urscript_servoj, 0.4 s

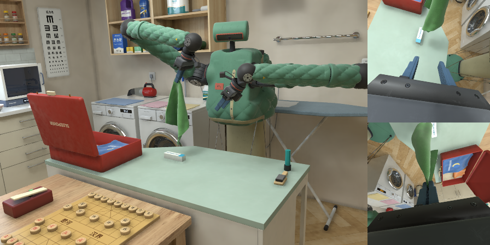R joints 128 24 -105 116 118 -107 -7, 575 -46 1201, 0 -50 -87, 100 0 0, 3. L joints 98 71 -90 130 118 -59 -35, 575 197 1079, 0 -65 -76, -100 -1 0, 49. Torso joints 625. Base. Camera 1869 917 1375, -79 -57 -24, -58 82 -5
servoj([2.2273, 0.4234, -1.8398, 2.0282, 2.0592, -1.8628, -0.1147]) # right
rq_move(248) # right
servoj([1.7164, 1.2314, -1.5767, 2.2727, 2.0669, -1.0376, -0.6122]) # left
rq_move(141) # left
set_torso([0.625])
set_base([0.000, 0.000, 0.0000])

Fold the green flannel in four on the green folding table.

servoj([2.2726, 0.4002, -1.9029, 1.9943, 2.1088, -1.8277, -0.0899]) # right
rq_move(253) # right
servoj([1.7173, 1.2428, -1.5795, 2.2840, 2.0473, -1.0131, -0.5775]) # left
set_torso([0.624])
set_base([0.000, 0.000, -0.0003])
